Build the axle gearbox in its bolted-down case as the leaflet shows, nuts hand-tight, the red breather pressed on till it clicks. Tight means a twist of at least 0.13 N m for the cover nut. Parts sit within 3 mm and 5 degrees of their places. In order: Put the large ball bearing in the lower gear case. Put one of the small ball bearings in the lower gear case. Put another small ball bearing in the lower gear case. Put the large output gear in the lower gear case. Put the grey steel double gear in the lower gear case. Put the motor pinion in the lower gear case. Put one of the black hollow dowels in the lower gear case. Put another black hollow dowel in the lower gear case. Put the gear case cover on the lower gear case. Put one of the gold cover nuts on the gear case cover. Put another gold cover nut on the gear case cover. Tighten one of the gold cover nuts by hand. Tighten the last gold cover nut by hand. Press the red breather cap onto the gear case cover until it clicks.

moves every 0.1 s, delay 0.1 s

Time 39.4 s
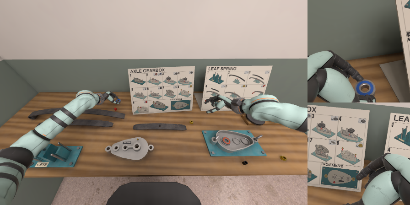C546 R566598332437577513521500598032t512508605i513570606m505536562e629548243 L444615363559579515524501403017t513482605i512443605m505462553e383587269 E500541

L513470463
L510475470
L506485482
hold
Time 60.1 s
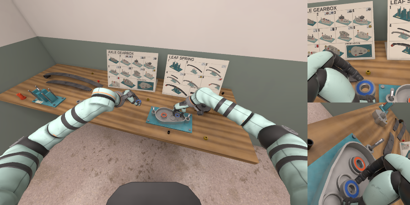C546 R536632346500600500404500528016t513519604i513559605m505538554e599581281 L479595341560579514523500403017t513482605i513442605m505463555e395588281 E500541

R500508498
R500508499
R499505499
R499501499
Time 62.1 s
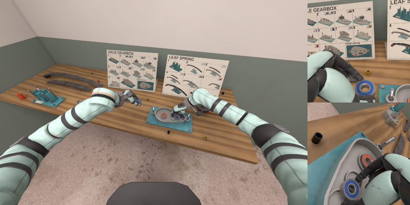C546 R536636346511599497403511520025t512513604i513565605m505536561e594580284 L478595341560579514523500403017t513482605i513442605m505463555e395588281 E500541

R496495499496500483500
R498495499496500484500
R500496499496500486500
R503497498498500491500
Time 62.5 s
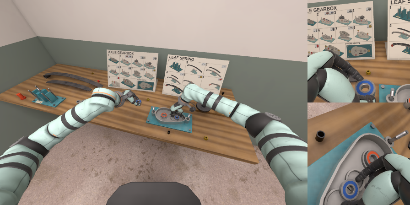C546 R536634345533594490408535519025t512513604i513565605m505536562e588574291 L479595341560579514523500403017t513482605i513442605m505463555e395588281 E500541

R506497497
R508498497
R509499497
R508499497
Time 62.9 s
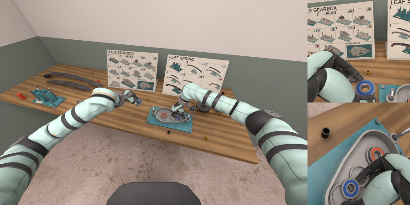C546 R539634345536593490409537519025t512513604i513565605m505536562e590574290 L479595341560579514523500403017t513482605i513442605m505463555e395588281 E500541

R507499497
R507499497
R507500497
R505500498i501494500
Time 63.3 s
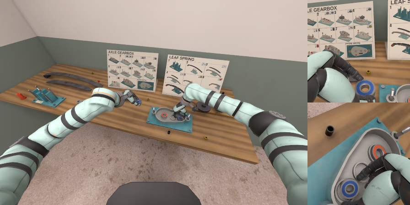C546 R542634344536593490409537519028t512513604i512571605m505536562e592574289 L479595341560579514523500403017t513482605i513442605m505463555e396588281 E500541

Ri501492500
Ri501490500
Ri501489499
Rt500501500i501488499
Ri502487499
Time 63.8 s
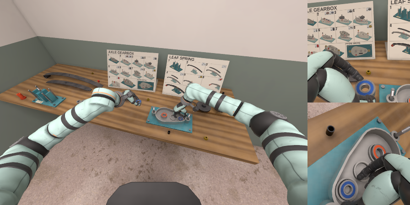C546 R542634344536593490409537519027t512513604i512568605m505536562e592574289 L479595341560579514523500403017t513482605i513442605m505463555e396588281 E500541

R501498499i500498500 L502499499
R498489499i500503501 L508503500500502500500
R496480500499502500500 L515508501500504500500
R495476500496510503500i500503500 L520513502500505500500
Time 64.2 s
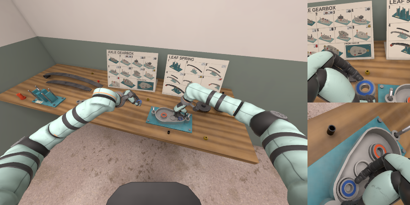C546 R542631344536593490409537519023t512514604i513562605m505536562e592571290 L481596342560579512521500402017t513482605i513442605m505463555e398589282 E500541

R496477500494519506500 L523515503500505500500
R500479498493523507500 L525516503501506500500t501492499i501507499
R504480496493524509500 L526516502501506500500t501491498i501508498m500499499
R509482494495524510500 L526516502500506500500t501490498i501510498
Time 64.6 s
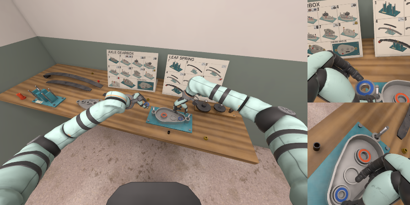C547 R540622343522594473415532541024t512514604i513565605m505536562e596567288 L492604343561579507512500401017t514482605i513442605m505463555e405594284 E500541

R513483493496524510500 L526516503500506500500t500489497i501511497
R516484492496525511500 L525515503501506500500t500487497i501513497m500500499
R518484492497525511500 L524515502500506499500t501486497i502514497
R519484492498524511500 L524516503500506499500
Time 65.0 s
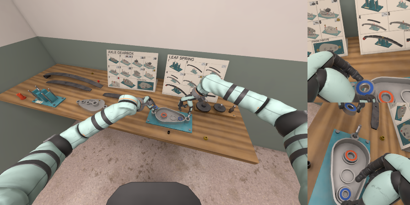C547 R545615340494593464432522570024t512514604i513565605m505536562e608565279 L503612344561579502503500400016t514481604i512442605m505462553e413596286 E500541

R520484491499524512500 L525516503501506500500t501486497
R520485490500524512500 L525516503501506500500i502514496
R520485490500524511500 L524516503500506500500
R519485490501524511500 L524516503500506500500
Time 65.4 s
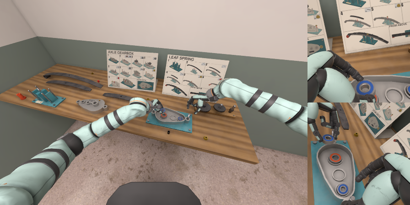C546 R553609337466590472459513590024t512514604i513565605m505536562e620560265 L514620345561579496493500400016t514481604i513442606m505462553e422597288 E500541

R519485491502524511500 L523515503500506499500
R519485490503524510500 L522515502500506499500
R519486490504524510500 L521514502501505500500e519496506
R518486489505524510500 L518511502501504500500
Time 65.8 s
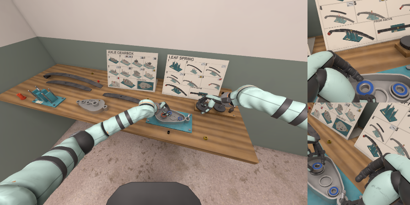C546 R561602333445583493494505600024t512514604i513565605m505536562e627552250 L525628347561579490484500401016t514481605i512443605m505462553e431596290 E500541

R516486490504523509500 L513509501500503500500
R508491493502514506500 L507504500
R501496497501504502500 Lt500488497i502511497
Lt499492498i501507498
